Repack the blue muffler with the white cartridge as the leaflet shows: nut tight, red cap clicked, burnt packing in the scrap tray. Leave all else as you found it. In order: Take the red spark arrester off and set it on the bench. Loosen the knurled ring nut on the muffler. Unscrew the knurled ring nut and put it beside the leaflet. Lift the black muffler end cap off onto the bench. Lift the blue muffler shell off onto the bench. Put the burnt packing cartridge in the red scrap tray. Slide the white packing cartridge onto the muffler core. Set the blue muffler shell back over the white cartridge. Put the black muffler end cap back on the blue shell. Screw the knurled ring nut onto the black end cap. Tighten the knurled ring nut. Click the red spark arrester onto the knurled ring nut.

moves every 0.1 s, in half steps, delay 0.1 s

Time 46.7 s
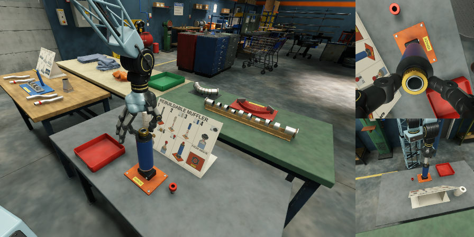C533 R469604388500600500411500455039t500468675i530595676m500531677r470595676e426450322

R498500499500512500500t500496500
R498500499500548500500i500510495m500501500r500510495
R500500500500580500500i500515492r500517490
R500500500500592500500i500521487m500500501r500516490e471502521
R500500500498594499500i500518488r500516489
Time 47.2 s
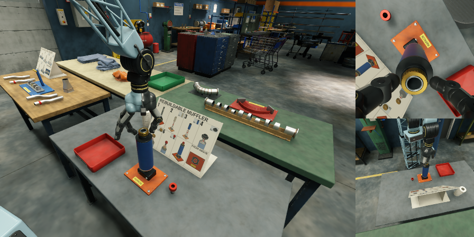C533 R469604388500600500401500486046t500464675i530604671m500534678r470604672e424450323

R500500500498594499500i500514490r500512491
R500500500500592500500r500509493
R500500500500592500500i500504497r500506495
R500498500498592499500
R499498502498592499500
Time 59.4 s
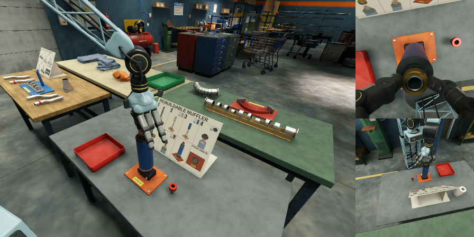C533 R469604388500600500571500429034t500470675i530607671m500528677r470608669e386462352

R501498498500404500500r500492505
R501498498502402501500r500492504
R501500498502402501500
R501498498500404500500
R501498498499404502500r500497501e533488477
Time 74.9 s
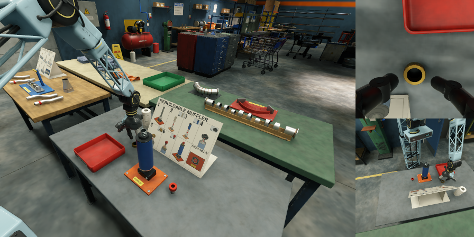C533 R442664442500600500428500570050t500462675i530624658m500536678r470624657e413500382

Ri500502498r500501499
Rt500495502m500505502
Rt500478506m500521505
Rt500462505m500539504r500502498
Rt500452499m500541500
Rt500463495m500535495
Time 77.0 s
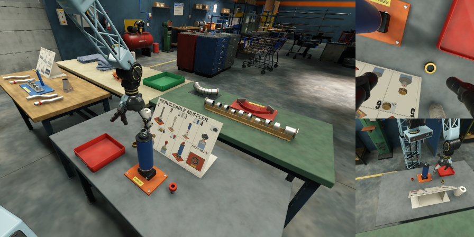C533 R452622422500600501408499539107t500430676i530622660m500560678r470622659e417468355

R533414434497474500500t500509500m500488500e500444422
R535416431499474502500t500509500m500488495e496448419
R536418430500476500500t500509500m500488490e498452418
R537426425497476500500t500509500m500489486
R538436424497476500500t500509500m500496493
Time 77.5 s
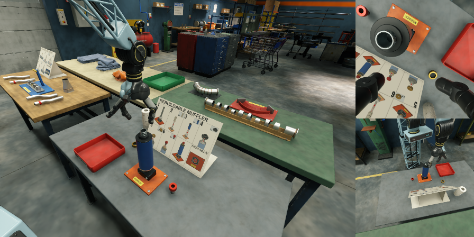C533 R461599403500600501401500516076t500441676i530622660m500541671r470622659e418453332

R536464430497480500500t500509499m500497493
R531496440497484500500t500510495
R520534465500486500500t500511489
R509562482500490500500t500511485
R505562494498494499500t500511494i500502498m500494498r500502498
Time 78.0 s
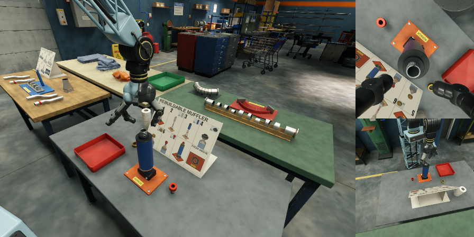C533 R468597388500600501400500499056t500456670i530622660m500536662r470622659e420447320

R501546498t500498501i500503497m500500499r500503497
R500524500500500500500t500499499
Rt500499496i500505496r500504496
hold
Ri500503497
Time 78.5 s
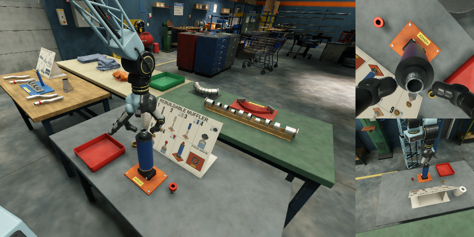C533 R469606388500600500400500498050t500462662i530623658m500535661r470622660e424451325

Rt500500498r500503497
hold
R500506500
R500520500
R500530500r500503497
R500530500
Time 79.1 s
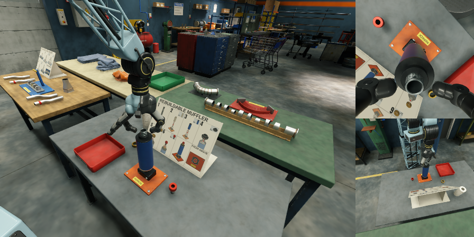C533 R469608388500600500400500498050t500462659i530625657m500535661r470621661e425452326

R498524499t500503499m500497499r500504496
R498514499t500507499m500493499
Rt500510499m500490499
Rt500503499i500498502m500494498r500504496
Rt500507496i500493506m500487494r500501499
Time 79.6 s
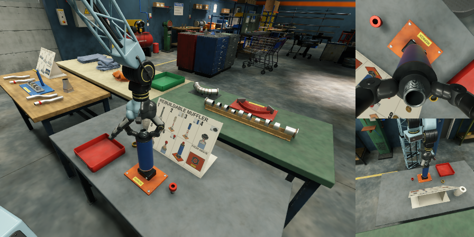C533 R469613388500600500400500498041t500466658i530625657m500531660r470620661e427454329

Rt500512494m500479489r500497502
R500502500i500492506r500494504
Rt500515495i500492506m500478491r500494504
Ri500492506r500497502
R500496500i500492505
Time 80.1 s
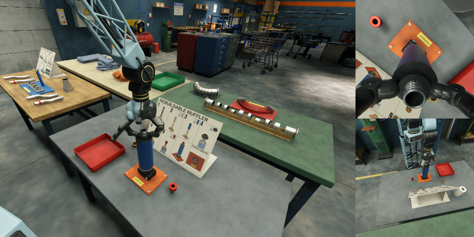C533 R469613388500600500400500498039t500467657i530616664m500529658r470609670e427454329

R500484500i500492505r500502499
R500472500i500492505m500477490
R500464500i500492505
R500462500i500492505r500501499
R500464500
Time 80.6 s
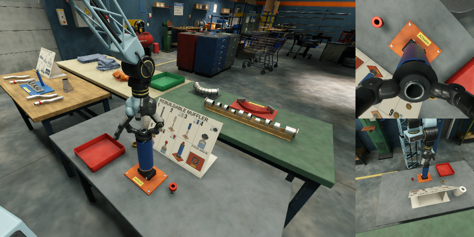C533 R469608388500600500400500498038t500468657i530604672m500530659r470608671e425452326

R500466500
R500464500e481488485
R500462500
R500458500
R504458491
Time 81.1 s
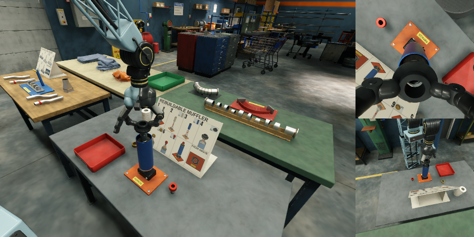C533 R468598388500600500400500498038t500468657i530598675m500530659r470603673e420448321

R511460473
R520472455
R531502436
R542534426
R546556427
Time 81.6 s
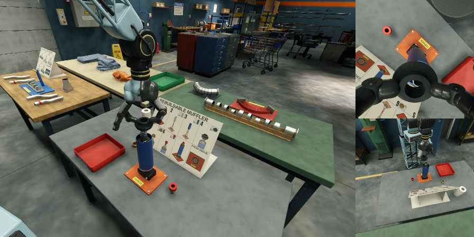C533 R473591379500600500400500498038t500468657i530598675m500530659r470603673e418444313

R548564431
R549568436
R549572442
R549576449
R550580455
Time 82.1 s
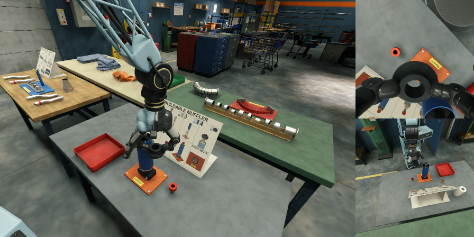C533 R486609361499600500400499498038t500468657i530598676m500530659r470603673e431449315

R550580458
R552582462e574546522
R552584465e577552521
R550586468e581558512
R549586472e587562501
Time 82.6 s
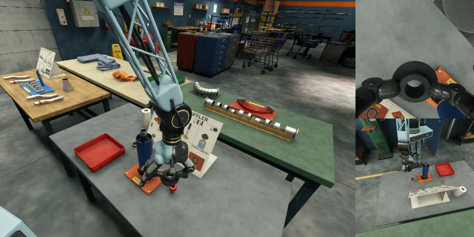C533 R500632350499600500400499498038t500468657i530598676m500530659r470603673e452462321

R547588475e586566500
R544592478
R538592484e576572500
R529584489e564568501
R518570493e546558505
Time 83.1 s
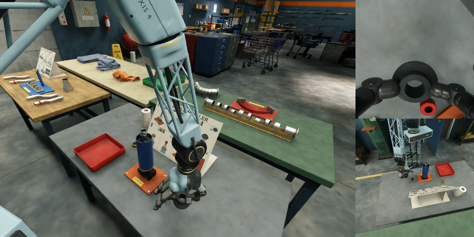C533 R512657343499600499400499498038t500468657i530598676m500530659r470603673e475480321

R510548497e528540509
R503528500e514524508
R501510498e505510504
R498502499e500502500
Re500498500
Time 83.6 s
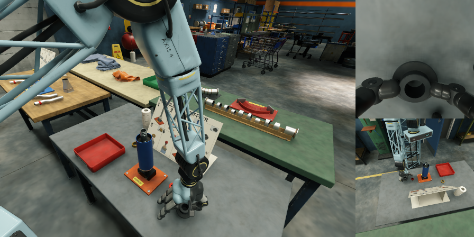C533 R515669342500600500400500498038t500468657i530598676m500530659r470603673e483490323

hold
R500500500
R500506500
R500508500
R500510500
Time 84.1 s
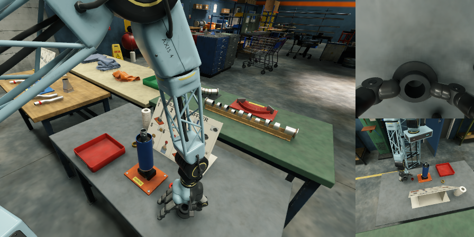C533 R515669342500600500400500498038t500468657i530598676m500530659r470603673e483491323

R500510500t500509497m500486495r500503498
R500506500t500501500m500497500r500501500
R500502500t500499500m500499500
Rm500500499
Rt500499499m500500499
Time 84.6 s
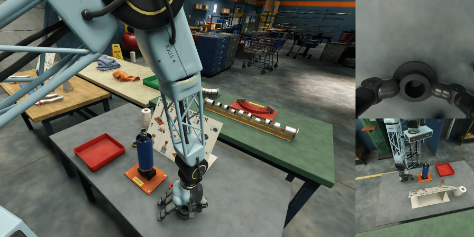C533 R515671342500600500400500498041t500467658i530598676m500531660r470603674e484493324

Rm500500499
Rt500496501i500503498m500503501r500501500
Rm500504502
R500496500t500496502r500502499
R500480500t500498501i500503498r500503498
R500466500t500500501i500506497m500501500r500507495
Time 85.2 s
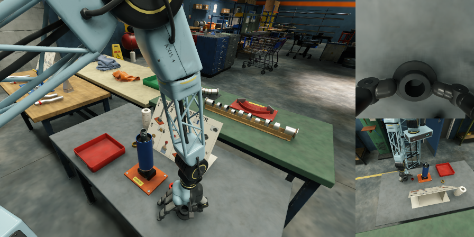C533 R515671342500600500400500498049t500462659i530601674m500535661r470604673e484492324

R500462500i500514491r500508495
R500470500i500516489r500514490
R500484500i500514490r500512491
Ri500511491r500508494
Ri500507494r500507494
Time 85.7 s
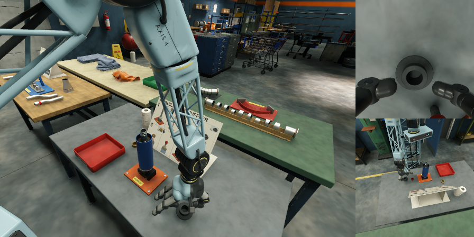C533 R515663342500600500400500498050t500462660i530619662m500536661r470616664e480486321

Rr500508493
Rm500500501
Rt500492507i500496503m500507506r500498501
Rt500477516i500485512m500526516r500485511
Rt500456517i500474517m500540516r500474517
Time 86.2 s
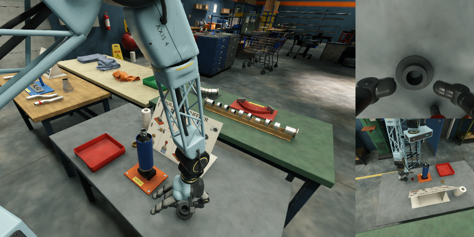C533 R515663342500600500400500498057t500459663i530621659m500540665r470621660e480486321

Rt500454510i500472517m500544510r500472516
Rm500529502
Rt500483498i500490505
Rt500494498m500505499
hold
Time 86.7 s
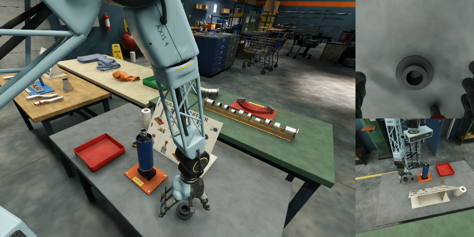C533 R515663342500600500400500498152t500408677i530592678m500589678r470591677e480486321

R500494500t500501499i500497500m500498500r500497500
R499478502t500505499i500494500m500494500r500493500e486482495
R498454503t500508500i500491500m500491500r500491500e474466491
R494426505t500510500i500490500m500490500r500490500e458444483
R491406508t500510500i500490500m500490500r500490500e444430477
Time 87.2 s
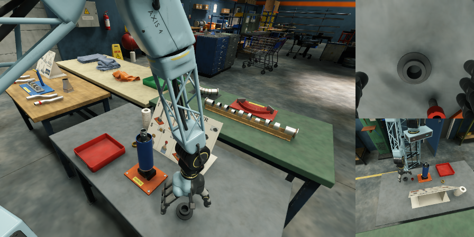C533 R515656343500600500400500498144t500414676i530583679m500582678r470582678e478482320

R483398515t500509500i500490500m500489500r500490500e434428477
R479396521t500507499i500490499m500489499r500489500e427432480
R474398528t500506499i500490499m500489499r500489500e425436483
R470400533t500506500i500490500m500490500r500489500e427442484
R465404536t500507500i500490500m500490500r500489500e427446484
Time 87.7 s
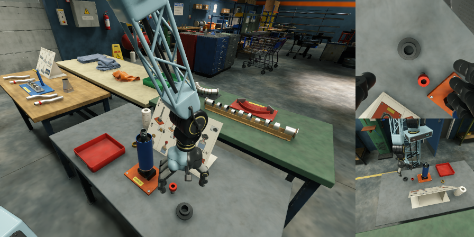C533 R509629348501600500400501498116t500426676i530567678m500565678r470566678e459464314

R461408541t500508500i500489500m500494500r500495500e428452485
R456412544t500509500i500495500m500495500r500495500e430458486
R452416549t500510500i500495500m500496500r500496500e431464488
R449422554t500510500r500496500e436468489
R446426557t500504500i500495500m500496500r500496500e442472491
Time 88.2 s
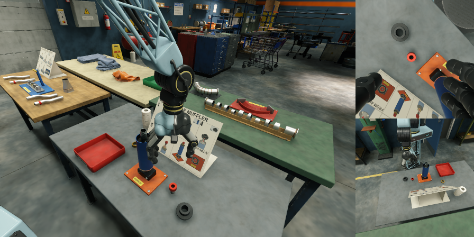C533 R498604359501600500400501498096t500437676i530556678m500556678r470557678e439451310

R442432559t500499500i500499500m500499500r500499500
R439440564t500501500
R435450569t500501500i500501500m500499500r500499500
R431464571t500510500i500495500m500495500r500495500
R435490566t500502500i500501500m500501500r500500501
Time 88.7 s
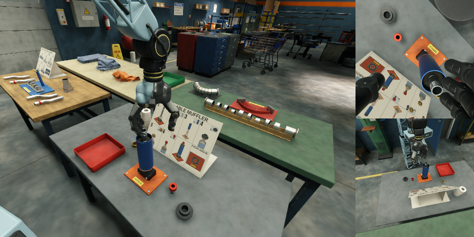C533 R481588377500600500400500498090t500440676i530554678m500554678r470554678e425445308

R443520557t500503500i500499500m500499500r500499500
R461554541t500499500i500503500m500502500r500502500
R480576523
R492584507
R499578502m500501500r500501500
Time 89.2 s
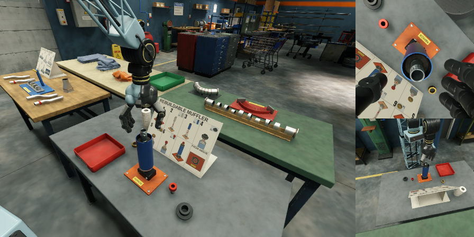C533 R470599388500600499400500498086t500444676i530554678m500553678r470554678e426448318

R498558499
R500536497
R501514498
hold
R500500500
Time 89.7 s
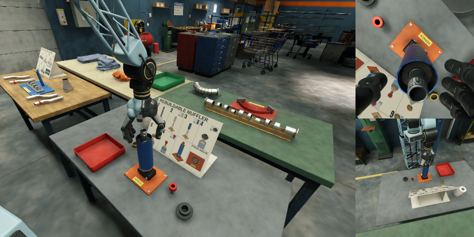C533 R470611388500600500400500498087t500444676i530555678m500554678r470554678e431453325

hold
R500504500
R500516500
R500530500
R501534498
R500526497t500501500i500498500m500498500r500498500
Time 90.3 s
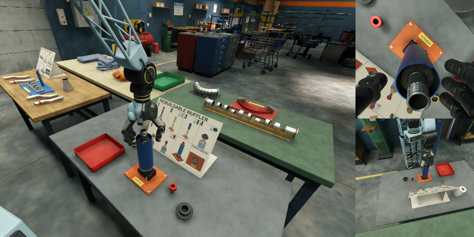C533 R470615388500600500400500498087t500444676i530555678m500554678r470554678e433455327

R498516499t500505500i500494500m500494500r500495500
Rt500508500i500491500m500491500r500491500
Rt500511500i500489500m500489500r500489500
Rt500511500i500489500m500488500r500488500
Rt500512500i500488500m500502500r500488500
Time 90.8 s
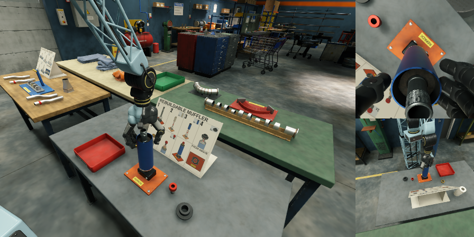C533 R470618388500600500400500498070t500452676i530545678m500545678r470545678e435456329

Rt500507500i500488500m500504500r500488500
Rt500502499i500500499m500497500r500500499
Rt500505498i500500499m500488499r500500499
Rt500512497i500498499r500497499
Rt500514497r500496499
R500496500t500515497i500495499m500487498r500494499
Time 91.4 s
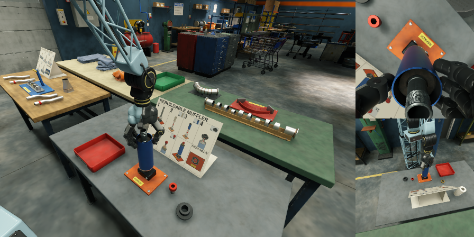C533 R470618388500600500400500498065t500458676i530536677m500546678r470536678e435456329

R500486500t500515497i500495499
R500470500m500486498
R500452500
R500438500e469474468
R500426500e464472462
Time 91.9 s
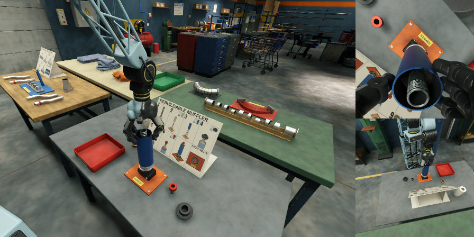C533 R470611388500600500400500498064t500459676i530535677m500547678r470535677e432454325

R500420500e466472459
R500418500500500500500e469474458
R500420500e469476461
R500420500
R502418501
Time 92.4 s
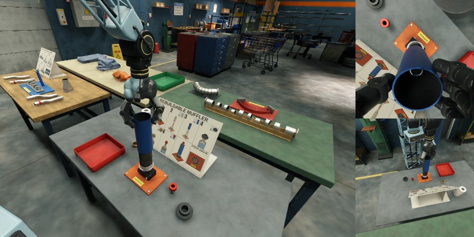C533 R470589388500600500400500498064t500459676i530535677m500547678r470535677e423446314

R502418501
R500420500
R500420500
R503420500
R510422497
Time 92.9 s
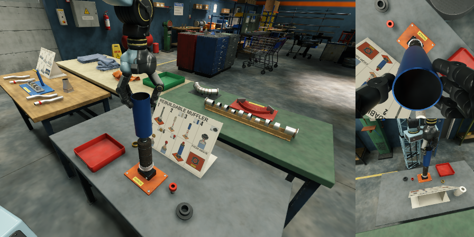C533 R470567388500600500400500498064t500459676i530535677m500547678r470535677e415441304

R522430494
R545460487
R569494479
R584528476
R585552474
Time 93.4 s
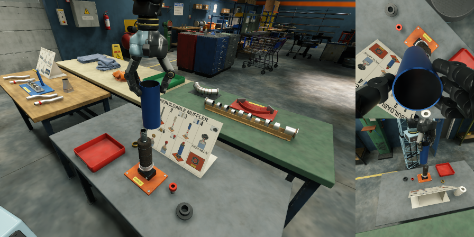C533 R481557384500600500400500498064t500459676i530535677m500547678r470535677e415440301

R581566474
R577574476
R573578478
R569582480
R563586480
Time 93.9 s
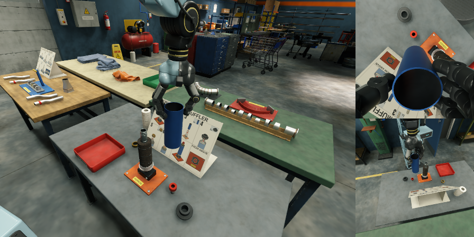C533 R502576378499600500400499498064t500459676i530535677m500547678r470535677e430446309

R560590481
R556592483
R553592483
R548594484e558544529
R543598487e558548529
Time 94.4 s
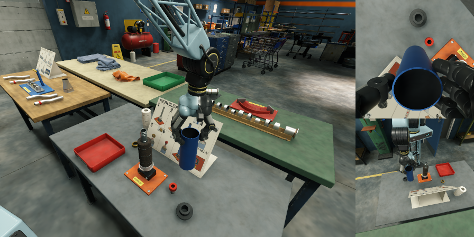C533 R518601373499600499400499498064t500459676i530535677m500547678r470535677e448457317

R536602490e559552528
R530602490e558554527
R522594491e549550525
R514582495e541544522
R506560499e528532516
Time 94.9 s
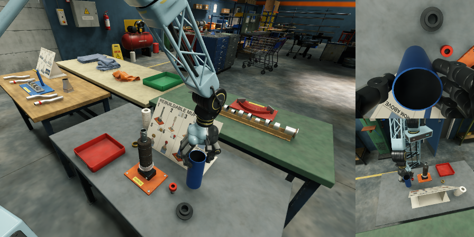C533 R527628370499600499400499498064t500459676i530535677m500547678r470535677e463471324

R500536500e514520511
R498514499e505508504
Re502502501
R500498500
hold
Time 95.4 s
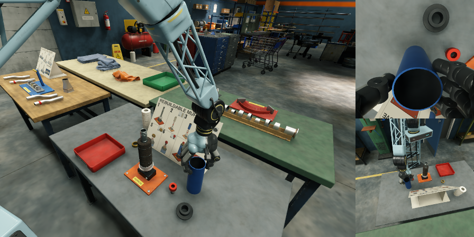C533 R527635370500600500400500498064t500459676i530535677m500547678r470535677e468476327

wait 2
R500502500
R500506500
R500510500
R500510500t500511499i500497500m500489499r500496500
R498506499t500504500i500499500m500496500r500499500
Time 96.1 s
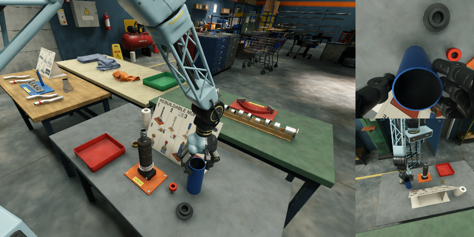C533 R527636370500600500400500498064t500459676i530535677m500547678r470535677e468477327

R498502499t500499500i500501500m500501500r500501500
hold
Ri500501500m500501500r500501500
Rt500500499i500502500m500501500r500502500
Rt500498500i500503500m500503500r500504500
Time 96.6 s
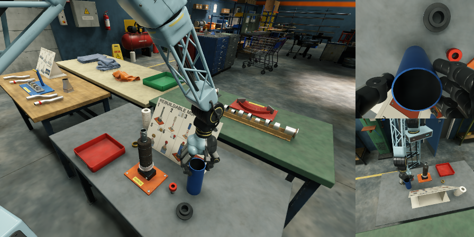C533 R527637370500600500400500498068t500456676i530536677m500548678r470536678e469478328

Rt500493500i500509500m500506500r500509500
Rt500488500i500513501m500509500r500513500
Rt500485500i500515501m500511500r500514501
Rt500498500i500503500m500500499r500503500
R500484500i500499500m500497500r500499500
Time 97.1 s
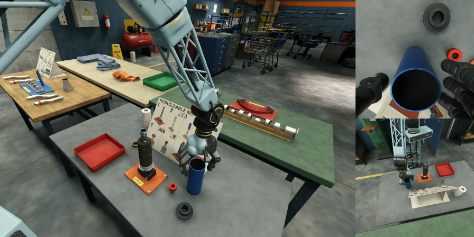C533 R527637370500600500400500498090t500445676i530551678m500558679r470551678e469478328

R500464500i500498500m500495500r500498500
R499436502m500497500
R496418502m500497500
R486406505m500497500e451450478
R473402509m500497500e441446478
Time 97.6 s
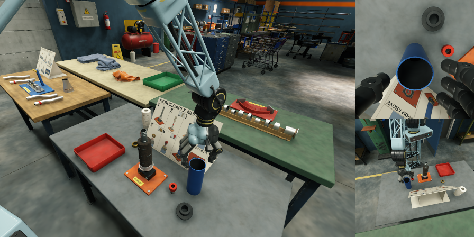C533 R527622370500600500400500498080t500449676i530549678m500552678r470549678e463471324

R455406516m500497500e436446479
R441412518e433450479
R431420520e432454480
R426428524m500499500e433456482
R419436526e435460483
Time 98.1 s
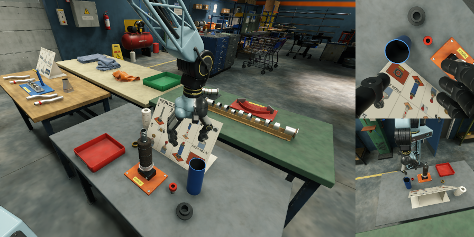C533 R512598375501600500400501498077t500449676i530549678m500549678r470549678e446457317

R414442527e436466481
R408452528e438470483
R404462530
R403478531
R401496530
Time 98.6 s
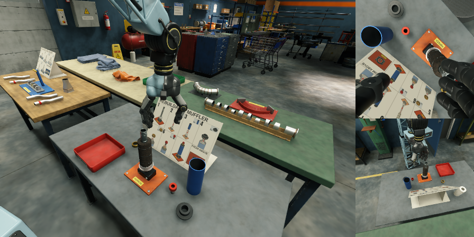C533 R488585382501600500400501498077t500449676i530549678m500549678r470549678e428447312

R415524526
R434552520
R460576512
R484586505
R497586500
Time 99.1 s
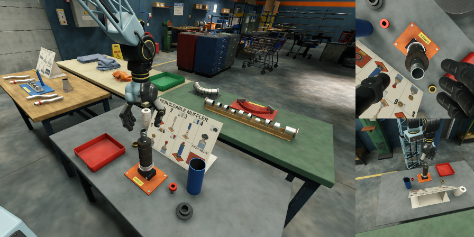C533 R470597388500600500400500498077t500449676i530549678m500549678r470549678e424447317

R501580498
R498562499
R498540499
R500520500
hold
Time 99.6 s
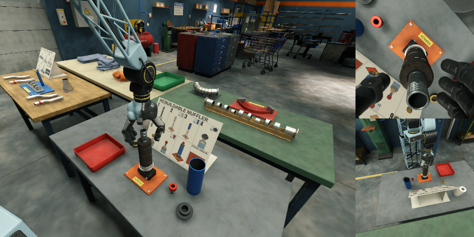C533 R470614388500600500400500498077t500449676i530549678m500549678r470549678e432454327

hold
hold
R500516500
R500530500
R500534500
